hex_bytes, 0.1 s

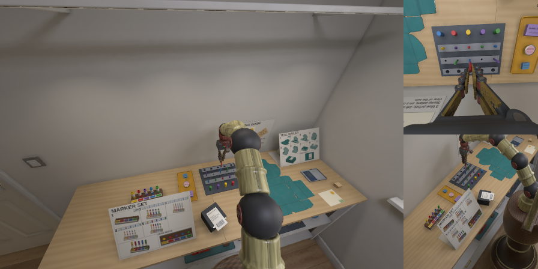R 152 817 770, 0 100 1, -97 0 -24, 7. Base. Camera 1016, 0 60 80, 100 0 0

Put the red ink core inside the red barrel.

81E9327FE800800800F67800800800
